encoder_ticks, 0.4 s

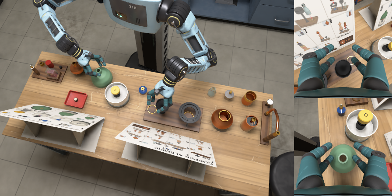R joints 51 63 -64 126 -85 61 -131, 363 -82 120, -4 63 -78, 100 7 0, 50, tips 19 -33 131, 19 33 131, -19 33 131, -19 -33 131. L joints 4 41 15 135 53 -98 97, 455 298 202, 58 -18 -79, -30 -95 0, 42, tips 19 29 131, 19 -29 131, -19 -30 131, -19 30 131. Torso joints 635. Base. Camera 800 476 1214, -33 -21 -92, -43 90 -5
2625,2764,1320,3487,1080,2737,561,50,19,-33,131,19,33,131,-19,33,131,-19,-33,131,2098,2511,2217,3587,2651,938,3154,42,19,29,131,19,-29,131,-19,-30,131,-19,30,131,635,0,0,2048

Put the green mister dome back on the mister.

2611,2761,1311,3479,1065,2725,552,49,19,-34,131,19,33,131,-19,33,131,-19,-33,131,2097,2511,2218,3587,2651,938,3154,42,19,29,131,19,-30,131,-19,-30,131,-19,30,131,635,0,0,2048
